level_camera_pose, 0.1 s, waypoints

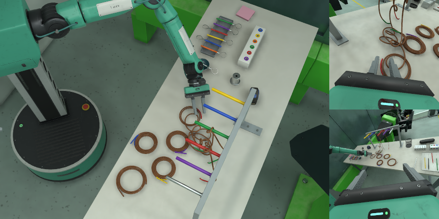R -569 1162 460, 90 44 8, 0 20 -98, 110. L 138 1572 793, 15 58 -80, -99 1 -17, 30. Camera 2454, -1 89 46, 100 1 0
R358791365590544508500520402110 L535893448515558420401501483030

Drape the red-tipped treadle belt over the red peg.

L535897447515558420402502482030
